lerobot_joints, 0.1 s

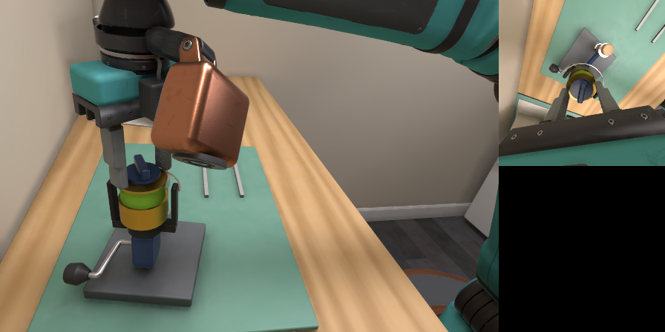R joints 19 19 66 0 95 -129, 799 -252 194, 0 -1 -100, -94 -34 0, 50. Base. Camera 881 82 408, -49 -70 -52, -85 51 11
{"j1.pos": 18.8, "j2.pos": 18.6, "j3.pos": 66.4, "j4.pos": -0.2, "j5.pos": 94.5, "j6.pos": -128.9, "grip.pos": 45, "forward.pos": 0.0, "left.pos": 0.0, "turn_left.pos": 0.0}

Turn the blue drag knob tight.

{"j1.pos": 18.8, "j2.pos": 18.6, "j3.pos": 66.3, "j4.pos": -0.3, "j5.pos": 94.7, "j6.pos": -129.0, "grip.pos": 45, "forward.pos": 0.0, "left.pos": 0.0, "turn_left.pos": 0.0}
